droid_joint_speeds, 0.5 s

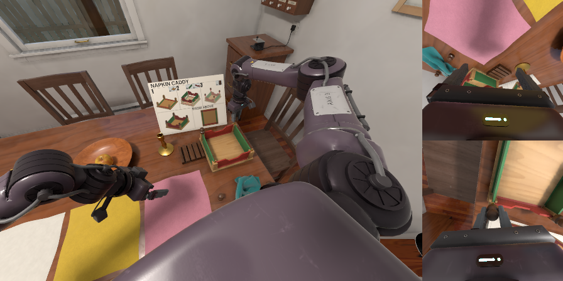R joints 96 56 -115 63 -74 12 93, 535 -478 120, -1 0 -100, -9 100 0, 26. L joints 74 44 -78 127 -72 -14 100, 389 29 184, 17 -39 -91, 92 39 0, 110. Torso joints 717. Base. Head -33 52. Camera 120 -42 671, 51 -33 -79, -54 -84 0

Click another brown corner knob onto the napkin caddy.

[-0.08, -0.03, 0.00, -0.05, 0.07, 0.01, 0.00, 1.00, 0.00, 0.00, 0.00, 0.00, 0.00, 0.00, -0.01, 0.00, 0.000, 0.000, 0.000, 0.000, 0.00, 0.00]
